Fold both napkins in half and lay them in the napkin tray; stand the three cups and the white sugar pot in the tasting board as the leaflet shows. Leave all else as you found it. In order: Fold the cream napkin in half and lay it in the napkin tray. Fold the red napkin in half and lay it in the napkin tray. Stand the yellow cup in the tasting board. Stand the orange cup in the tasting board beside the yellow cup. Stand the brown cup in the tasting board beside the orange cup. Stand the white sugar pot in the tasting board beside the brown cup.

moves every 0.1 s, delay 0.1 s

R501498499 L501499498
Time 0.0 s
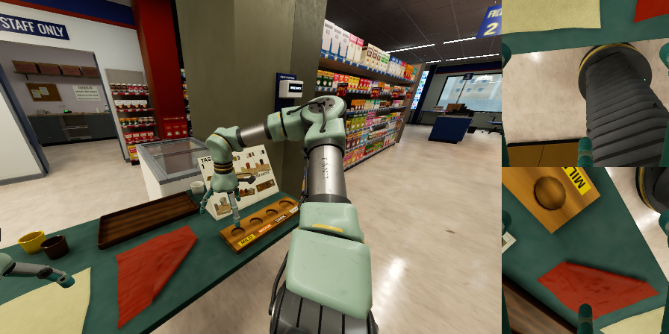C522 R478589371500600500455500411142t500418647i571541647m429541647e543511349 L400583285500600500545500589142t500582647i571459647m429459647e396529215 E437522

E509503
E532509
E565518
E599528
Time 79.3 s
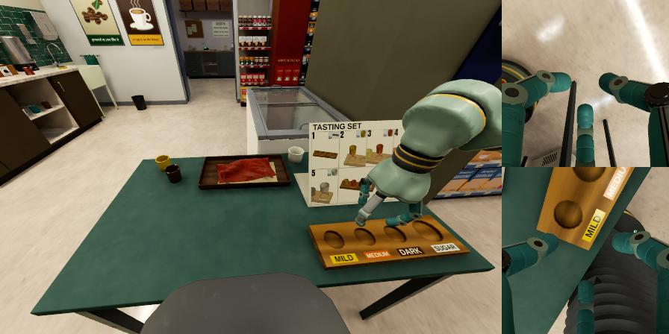C538 R572580310500600501501501400060t500462647i533519647m467519646e634539282 L298600180498600500400498496032t500524647i521488646m479488646e368550180 E495538

hold
hold
R502499499
hold
hold
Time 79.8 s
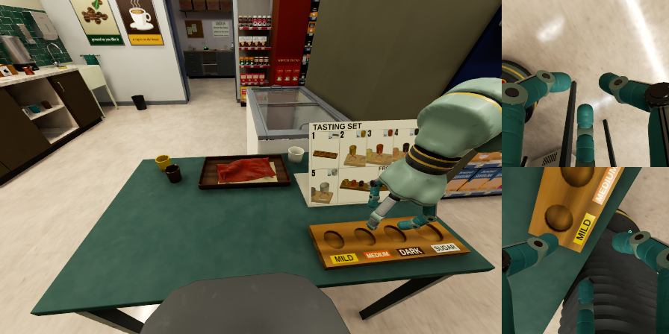C538 R576580308500600500502500400060t500462647i533519647m467519646e636540277 L298600180498600500400498496032t500524647i521488646m479488646e368550180 E495538

B500500498
B499500491
B497501478
B495501464
B493502452
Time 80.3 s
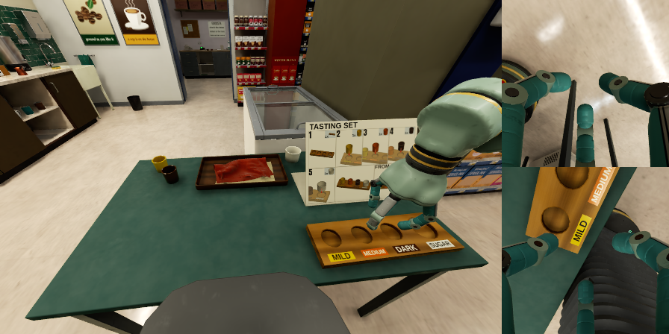C538 R576580308500600500502500400060t500462647i533519647m467519646e637540275 L298600180498600500400498496032t500524647i521488646m479488646e368550182 E495538

B491502442
B490502433
B490502427
B489503423
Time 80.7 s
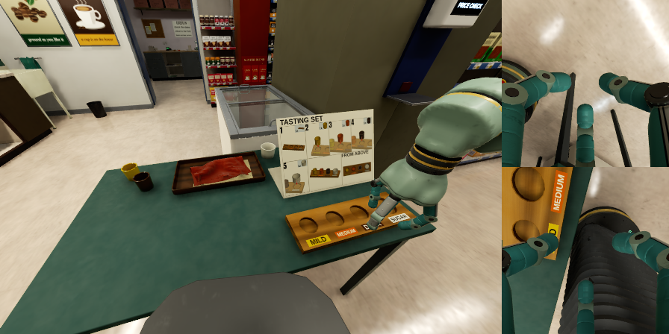C538 R576580308500600500501500400060t500462647i533519647m467519646e636540277 L298600180498600500400498496032t500524647i521488646m479488646e369550180 E495538

B489503422
B489503422
B490503426
B490503431
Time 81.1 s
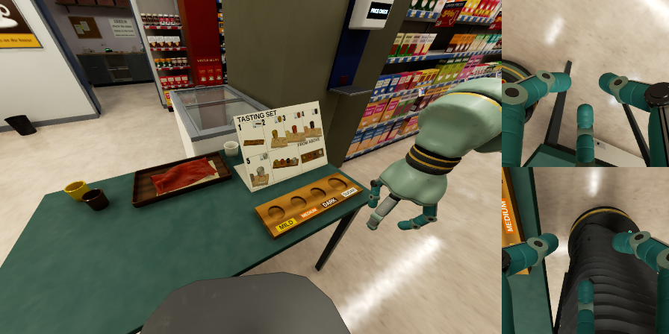C538 R576580308500600500502500400060t500462647i533519647m467519646e636540277 L298600180498600500400498496032t500524647i521488646m479488646e368550180 E495538

B491502439
B493501449
B495501461
B496501473
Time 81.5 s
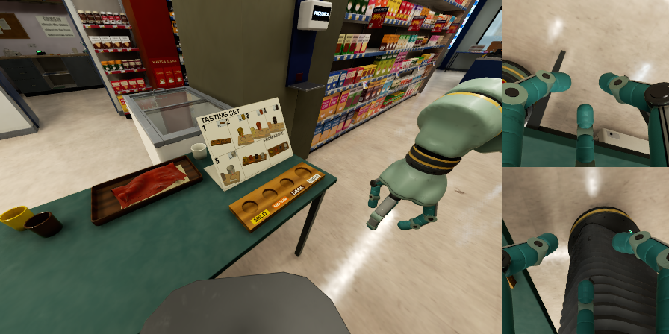C538 R576580308500600500502500400060t500462647i533519647m467519646e637540276 L298600180498600500400498496032t500524647i521488646m479488646e368550182 E495538

B498501486
B500501492
B501502487
B501505473
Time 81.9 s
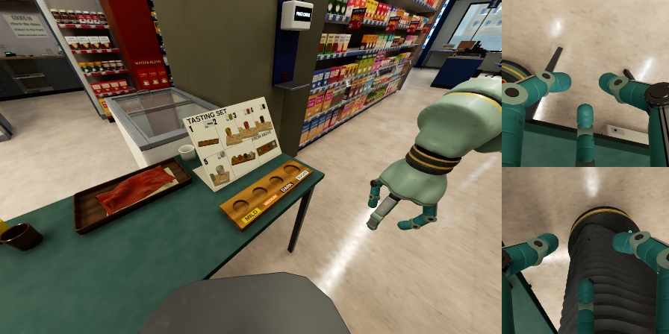C538 R576580308500600500502500400060t500462647i533519647m467519646e636540278 L298600180498600499400498496032t500524647i521488646m479488646e368550181 E495538

B501507459
B501509447
B502510438
B502512430
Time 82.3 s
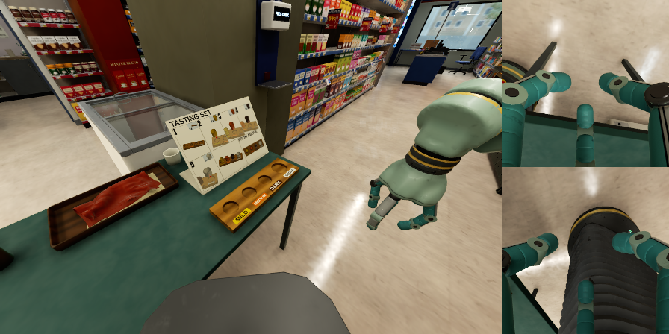C538 R576580308500600500502500400060t500462647i533519647m467519646e636540278 L297600180498600500400498496032t500524647i521488646m479488646e368550180 E495538

B502513425
B503513422
B503513422
B503513424
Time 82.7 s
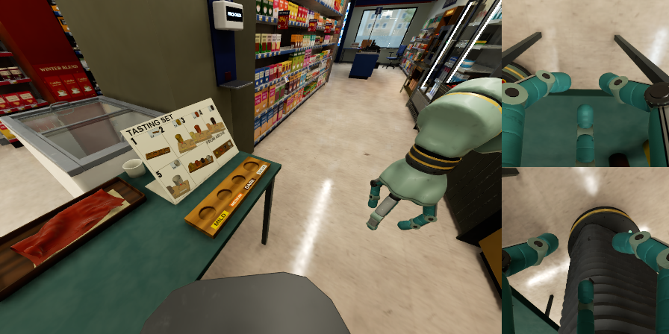C538 R576580308500600500501500400060t500462647i533519647m467519646e637540274 L298600180498600500400498496032t500524647i521488646m479488646e367550185 E495538

B502512429
B502511437
B502509446
B501507456
